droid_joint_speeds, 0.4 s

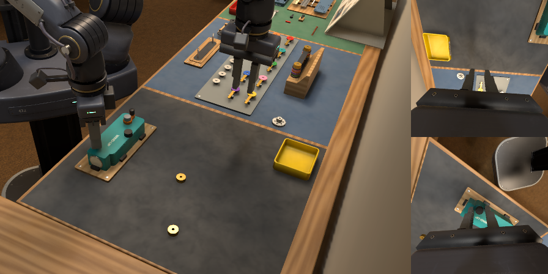R joints -41 47 -6 89 -14 57 144, 434 57 57, 0 0 -100, -99 15 0, 26. L joints 12 19 -2 87 -20 70 -56, 459 375 138, 0 0 -100, -74 -67 0, 23. Torso joints 476. Base. Camera 1118 -32 643, -68 34 -65, 39 92 7

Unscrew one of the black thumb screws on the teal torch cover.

[0.05, 0.00, 0.07, -0.01, -0.06, 0.01, -0.25, 0.91, 0.00, 0.00, 0.00, 0.00, 0.00, 0.00, 0.00, 0.79, 0.000, 0.000, 0.000, 0.000]
